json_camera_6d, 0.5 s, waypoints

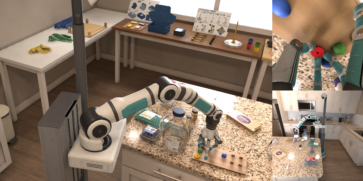R 421 336 1739, -4 85 53, -84 -31 44, 28, tips 0 -22 146, 103 -33 137, 13 18 146, -13 18 146, -103 -34 137. Base. Camera 1204, 4 -85 -52
{"arm": {"position": [0.421, 0.336, 1.739], "rotation": [-0.539, 0.424, -0.728, -0.841, -0.314, 0.441], "gripper": 0.028, "thumb": [0.000, -0.022, 0.146], "index": [0.103, -0.033, 0.137], "middle": [0.013, 0.018, 0.146], "ring": [-0.013, 0.018, 0.146], "little": [-0.103, -0.034, 0.137]}, "base": [0.000, 0.000, 0.000]}

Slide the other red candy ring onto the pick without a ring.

{"arm": {"position": [0.430, 0.277, 1.707], "rotation": [-0.540, 0.444, -0.715, -0.841, -0.303, 0.447], "gripper": 0.024, "thumb": [0.000, -0.019, 0.146], "index": [0.101, -0.032, 0.139], "middle": [0.012, 0.017, 0.145], "ring": [-0.012, 0.016, 0.145], "little": [-0.102, -0.033, 0.138]}, "base": [0.000, 0.000, 0.000]}
